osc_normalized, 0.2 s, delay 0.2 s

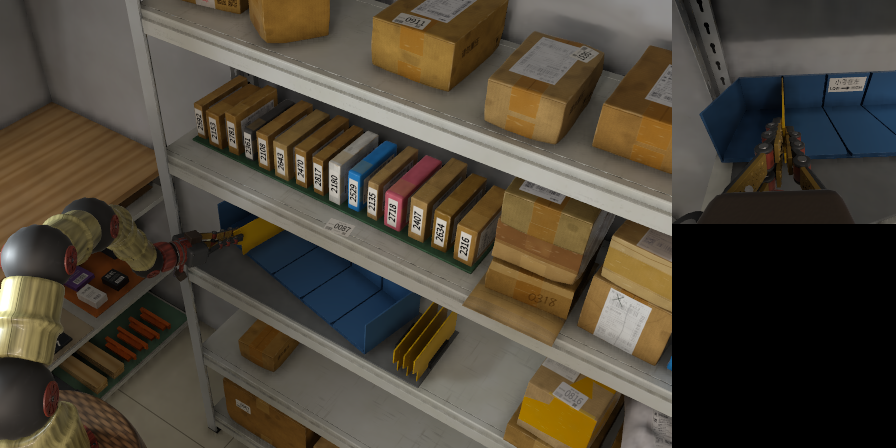R 835 298 90, 93 -20 -30, -21 -98 0, 2. Base. Camera -233 -797 1483, 61 43 -67, 58 -81 0

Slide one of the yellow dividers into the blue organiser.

[0.032, -0.006, 0.003, 0.000, 0.000, 0.000, 1.00, 0.000, 0.000, 0.000]
